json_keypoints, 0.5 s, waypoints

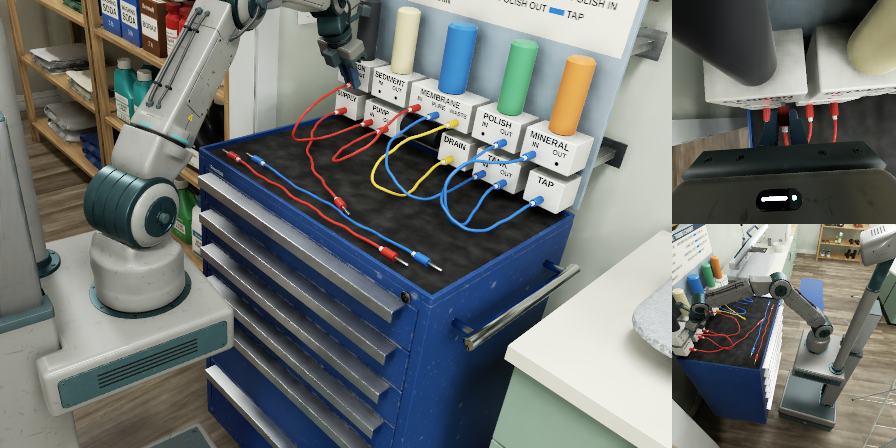R 703 283 130, 47 5 -88, 12 -99 0, 14. Base. Camera -207 -839 588, 54 67 -51, 81 -59 8
{"arm": {"points": [646.6, 276.8, 236.0, 700.9, 300.2, 130.2, 704.9, 266.3, 130.3]}, "base": [0.0, 0.0, 0.000]}

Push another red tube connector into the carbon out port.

{"arm": {"points": [655.2, 278.6, 233.9, 713.2, 295.3, 129.6, 715.5, 275.1, 129.6]}, "base": [0.6, 0.0, 0.000]}
